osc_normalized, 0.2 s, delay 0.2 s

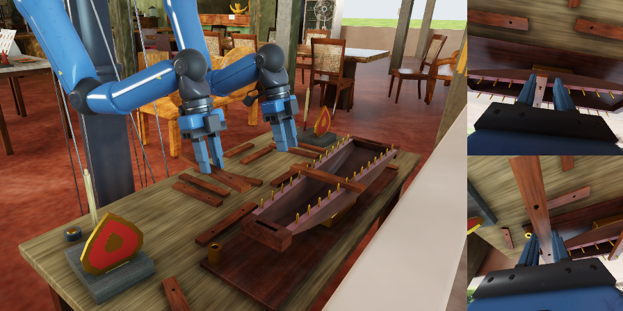R 562 -28 178, 29 1 -96, -1 100 1, 27. L 596 199 179, 31 3 -95, -10 100 0, 35. Base. Camera 1105 -462 503, -67 62 -40, 68 74 1

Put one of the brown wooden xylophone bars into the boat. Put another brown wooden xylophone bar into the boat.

[0.005, -0.008, 0.004, 0.000, 0.000, 0.000, 0.99, -0.262, -0.028, -0.111, 0.014, -0.011, -0.021, 0.25, 0.000, 0.000, 0.000]
